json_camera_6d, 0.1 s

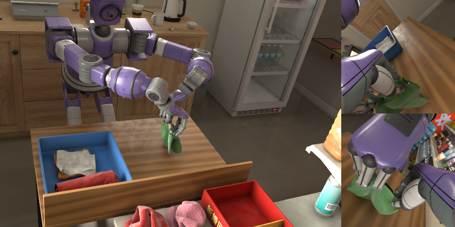R 15 70 1435, -12 88 45, 91 -8 40, 0, tips 15 36 125, 19 51 126, 4 50 126, -13 47 122. L -15 24 1500, -11 90 42, 91 -8 40, 0, tips 14 -37 125, 19 -51 126, 5 -50 126, -13 -49 122. Base. Camera 927, 16 -84 -52
{"right": {"position": [0.015, 0.070, 1.435], "rotation": [-0.388, -0.460, 0.799, 0.914, -0.076, 0.400], "gripper": 0.000, "thumb": [0.015, 0.036, 0.125], "index": [0.019, 0.051, 0.126], "middle": [0.004, 0.050, 0.126], "ring": [-0.013, 0.047, 0.122]}, "left": {"position": [-0.015, 0.024, 1.500], "rotation": [-0.394, -0.428, 0.813, 0.913, -0.077, 0.401], "gripper": 0.000, "thumb": [0.014, -0.037, 0.125], "index": [0.019, -0.051, 0.126], "middle": [0.005, -0.050, 0.126], "ring": [-0.013, -0.049, 0.122]}, "base": [0.000, 0.000, 0.000]}

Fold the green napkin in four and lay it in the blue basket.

{"right": {"position": [0.008, 0.083, 1.439], "rotation": [-0.389, -0.459, 0.799, 0.913, -0.076, 0.400], "gripper": 0.000, "thumb": [0.018, 0.062, 0.115], "index": [0.020, 0.035, 0.118], "middle": [0.005, 0.042, 0.122], "ring": [-0.013, 0.046, 0.122]}, "left": {"position": [-0.022, 0.035, 1.504], "rotation": [-0.394, -0.427, 0.814, 0.913, -0.078, 0.401], "gripper": 0.000, "thumb": [0.017, -0.061, 0.115], "index": [0.019, -0.036, 0.120], "middle": [0.004, -0.043, 0.123], "ring": [-0.013, -0.047, 0.121]}, "base": [0.000, 0.000, 0.000]}
